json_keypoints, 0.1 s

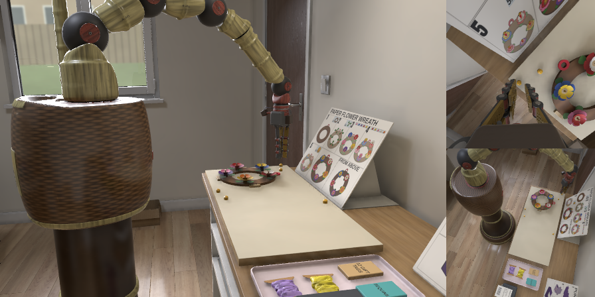R 765 96 77, -1 -1 -100, -86 -50 1, 21. Base. Camera -34 -1180 445, 38 90 -22, 92 -39 -2
{"arm": {"points": [765.9, 96.9, 196.9, 782.8, 106.5, 76.7, 747.6, 86.0, 77.0]}, "base": [0.0, 0.0, 0.000]}

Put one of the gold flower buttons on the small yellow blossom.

{"arm": {"points": [769.6, 97.1, 183.5, 786.4, 107.1, 63.6, 753.0, 87.8, 63.5]}, "base": [-0.1, -0.2, 0.000]}
